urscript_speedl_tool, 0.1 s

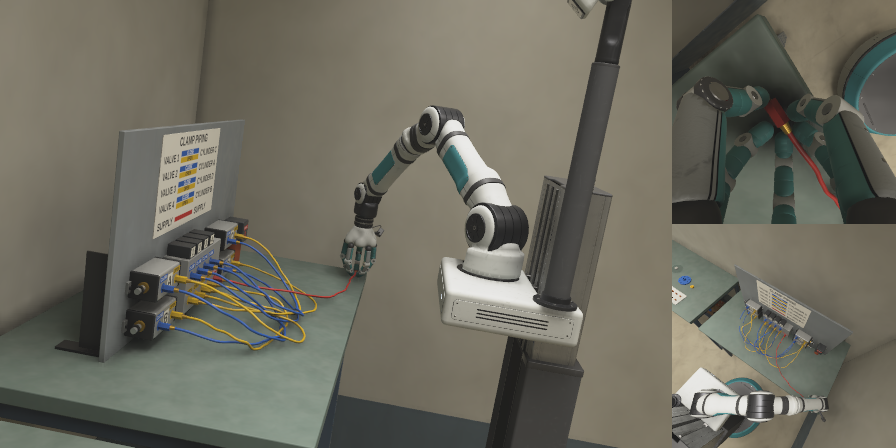R 145 546 2148, 0 100 6, -7 6 -100, 29, tips 0 -35 147, 17 -5 147, 10 13 147, -10 13 147, -17 -6 147. Base. Camera 565, 3 19 98, 99 -15 0

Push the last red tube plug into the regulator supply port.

speedl(in_tool([0.000, 0.000, 0.000, 0.00, 0.00, 0.00]), a=5)
rq_move(215)
set_thumb([0.000, 0.010, -0.007])
set_index([0.000, 0.000, 0.000])
set_middle([0.000, 0.000, 0.000])
set_ring([0.000, 0.000, 0.000])
set_little([0.000, 0.000, 0.000])
set_base([0.000, 0.000, 0.00])
